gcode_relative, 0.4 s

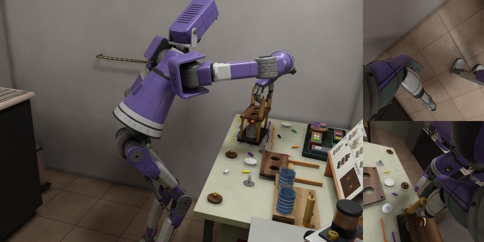R 480 -172 1012, -1 0 -100, -100 5 1, 33, tips 15 23 125, 24 70 125, 6 70 125, -10 40 66. L 17 365 485, -53 -61 -59, -30 -52 80, 96, tips 15 12 123, 21 -106 124, 4 -106 125, -13 -107 122. Base. Camera -553 -1482 1512, 38 85 -37, 92 -39 5

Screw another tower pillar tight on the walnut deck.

T1 G91 G1 X0.6 Y-0.2 Z-0.1 A0.1 B-0.3 C0.1 S23.7
T1 M100 (thumb) 0.7 6.2 0.7
T1 M100 (index) 0.0 -4.1 0.0
T1 M100 (middle) 0.0 -5.5 -0.2
